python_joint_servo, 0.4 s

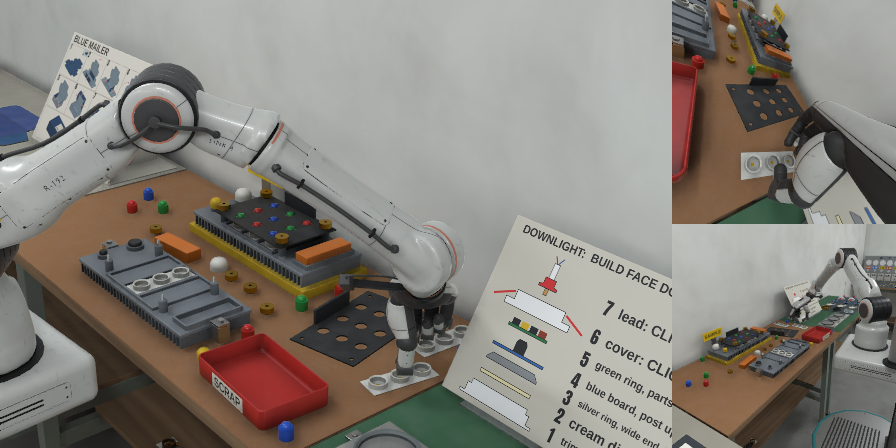R joints 45 48 78 24 73 -133, 599 -349 36, 1 2 -100, 73 68 2, 21, tips 24 37 155, 24 96 157, 9 62 105, -14 57 93, -30 56 84. Torso joints 502. Base. Camera -459 -1275 909, 64 65 -41, 72 -69 1
arm.servo_j([0.793, 0.829, 1.363, 0.422, 1.271, -2.318])
arm.gripper.move(0.021)
arm.move_thumb(0.024, 0.037, 0.155)
arm.move_index(0.024, 0.096, 0.157)
arm.move_middle(0.009, 0.062, 0.105)
arm.move_ring(-0.014, 0.057, 0.093)
arm.move_little(-0.030, 0.056, 0.084)
torso.move(0.502)
base.move(0.000, 0.000, 0.000)

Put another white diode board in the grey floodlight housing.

arm.servo_j([0.794, 0.854, 1.362, 0.437, 1.251, -2.332])
arm.move_thumb(0.024, 0.036, 0.155)
